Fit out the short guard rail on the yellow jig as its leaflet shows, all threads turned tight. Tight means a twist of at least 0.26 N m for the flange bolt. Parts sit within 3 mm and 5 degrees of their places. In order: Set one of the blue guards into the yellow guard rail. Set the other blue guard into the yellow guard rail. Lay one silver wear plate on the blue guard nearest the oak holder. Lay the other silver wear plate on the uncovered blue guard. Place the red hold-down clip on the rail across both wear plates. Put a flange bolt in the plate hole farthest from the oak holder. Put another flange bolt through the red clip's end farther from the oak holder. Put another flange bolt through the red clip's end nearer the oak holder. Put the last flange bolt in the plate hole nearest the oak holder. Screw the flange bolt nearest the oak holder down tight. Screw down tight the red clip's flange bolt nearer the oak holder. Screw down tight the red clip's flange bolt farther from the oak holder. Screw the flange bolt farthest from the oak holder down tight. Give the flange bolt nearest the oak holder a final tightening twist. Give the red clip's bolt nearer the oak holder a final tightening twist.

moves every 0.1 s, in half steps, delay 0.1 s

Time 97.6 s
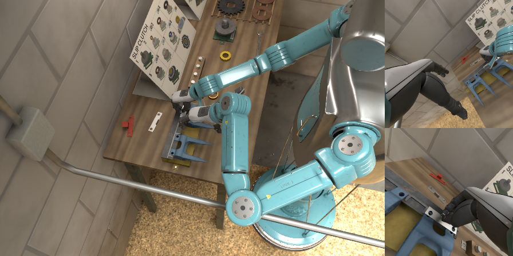C562 R472837454494600500405495530000t515539624i521552625m504554625e566779472 L494777400500600500597500476096t515512623i521394624m504394625e522748323

R500502500
hold
hold
hold
hold
hold
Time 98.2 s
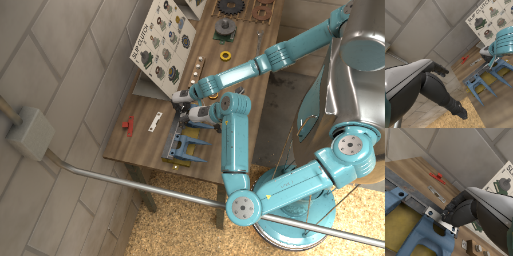C562 R472837454494600500405495531000t515539624i521552625m504554625e566778471 L494777400500600500597500476096t515512623i521394624m504394625e522748323

hold
hold
hold
hold
hold
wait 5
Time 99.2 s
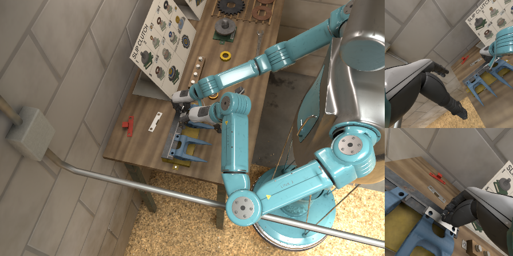C562 R472837454494600500405495531000t515539624i521552625m504554625e566778471 L494777400500600500597500476096t515512623i521394624m504394625e522748323

hold
hold
hold
hold
hold
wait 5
